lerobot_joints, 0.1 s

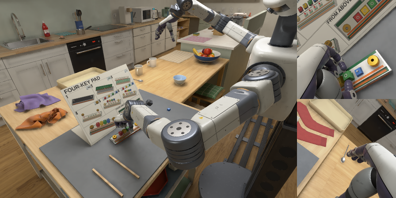R joints 109 29 -76 86 -106 93 -125, 615 -108 402, 0 0 -100, 100 0 0, 96, tips 15 -12 123, 21 106 124, 4 106 125, -13 107 122, -28 104 102. L joints 67 69 -84 99 62 -42 27, 574 352 36, 0 1 -100, -97 23 0, 11, tips 18 -28 106, 18 -65 108, 6 -44 68, -10 -41 59, -22 -41 54. Torso joints 625. Base. Camera 99 828 633, 49 -70 -53, -83 -56 -3
{"right_j1.pos": 108.5, "right_j2.pos": 29.2, "right_j3.pos": -76.4, "right_j4.pos": 86.5, "right_j5.pos": -106.3, "right_j6.pos": 93.1, "right_j7.pos": -125.1, "right_grip.pos": 100, "right_thumb_x.pos": 14.9, "right_thumb_y.pos": -12.0, "right_thumb_z.pos": 123.1, "right_index_x.pos": 21.1, "right_index_y.pos": 105.6, "right_index_z.pos": 124.2, "right_middle_x.pos": 3.9, "right_middle_y.pos": 106.3, "right_middle_z.pos": 125.3, "right_ring_x.pos": -12.5, "right_ring_y.pos": 106.7, "right_ring_z.pos": 121.6, "right_little_x.pos": -28.2, "right_little_y.pos": 104.4, "right_little_z.pos": 102.2, "left_j1.pos": 67.1, "left_j2.pos": 68.8, "left_j3.pos": -84.2, "left_j4.pos": 99.4, "left_j5.pos": 62.3, "left_j6.pos": -41.9, "left_j7.pos": 27.4, "left_grip.pos": 12, "left_thumb_x.pos": 17.8, "left_thumb_y.pos": -28.1, "left_thumb_z.pos": 106.4, "left_index_x.pos": 18.0, "left_index_y.pos": -65.0, "left_index_z.pos": 108.4, "left_middle_x.pos": 6.1, "left_middle_y.pos": -43.9, "left_middle_z.pos": 67.6, "left_ring_x.pos": -10.2, "left_ring_y.pos": -41.4, "left_ring_z.pos": 59.3, "left_little_x.pos": -22.0, "left_little_y.pos": -40.8, "left_little_z.pos": 54.0, "t1.pos": 624.9, "forward.pos": 0.0, "left.pos": 0.0, "turn_left.pos": 0.0}

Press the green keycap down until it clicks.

{"right_j1.pos": 108.5, "right_j2.pos": 29.2, "right_j3.pos": -76.4, "right_j4.pos": 86.5, "right_j5.pos": -106.3, "right_j6.pos": 93.2, "right_j7.pos": -125.0, "right_grip.pos": 100, "right_thumb_x.pos": 14.9, "right_thumb_y.pos": -12.0, "right_thumb_z.pos": 123.1, "right_index_x.pos": 21.1, "right_index_y.pos": 105.6, "right_index_z.pos": 124.3, "right_middle_x.pos": 3.9, "right_middle_y.pos": 106.3, "right_middle_z.pos": 125.3, "right_ring_x.pos": -12.6, "right_ring_y.pos": 106.7, "right_ring_z.pos": 121.6, "right_little_x.pos": -28.2, "right_little_y.pos": 104.3, "right_little_z.pos": 102.2, "left_j1.pos": 67.1, "left_j2.pos": 68.8, "left_j3.pos": -84.1, "left_j4.pos": 99.4, "left_j5.pos": 62.3, "left_j6.pos": -41.9, "left_j7.pos": 27.4, "left_grip.pos": 11, "left_thumb_x.pos": 17.8, "left_thumb_y.pos": -28.8, "left_thumb_z.pos": 106.1, "left_index_x.pos": 18.0, "left_index_y.pos": -65.4, "left_index_z.pos": 107.6, "left_middle_x.pos": 6.1, "left_middle_y.pos": -43.9, "left_middle_z.pos": 73.6, "left_ring_x.pos": -10.3, "left_ring_y.pos": -40.5, "left_ring_z.pos": 64.0, "left_little_x.pos": -21.8, "left_little_y.pos": -39.2, "left_little_z.pos": 57.7, "t1.pos": 624.9, "forward.pos": 0.0, "left.pos": 0.0, "turn_left.pos": 0.0}
